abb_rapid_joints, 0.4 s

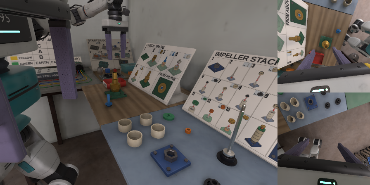R joints 107 57 -80 121 -69 106 -112, 354 -234 227, 0 0 -100, -2 -100 0, 128. L joints -56 109 75 111 106 -102 -2, 391 353 214, 1 0 -100, -67 -74 0, 77. Torso joints 317. Base. Camera 468 -415 330, 5 92 -38, 100 -4 2
T_ROB_R: MoveAbsJ [106.7,57.3,-79.8,120.8,-69.2,105.6,-111.5], vmax, fine, tool0;
T_ROB_R: g_MoveTo 128.0;
T_ROB_L: MoveAbsJ [-56.3,109.3,75.3,110.5,106.2,-101.9,-2.2], vmax, fine, tool0;
T_ROB_L: g_MoveTo 77.5;
Set_torso [316.5];
Set_base [0.0,0.0,0.0];

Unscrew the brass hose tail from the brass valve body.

T_ROB_R: MoveAbsJ [106.5,56.2,-79.7,120.2,-69.4,105.4,-112.0], vmax, fine, tool0;
T_ROB_L: MoveAbsJ [-55.5,107.4,75.1,111.7,106.0,-102.7,-1.5], vmax, fine, tool0;
Set_base [0.0,0.0,-0.4];
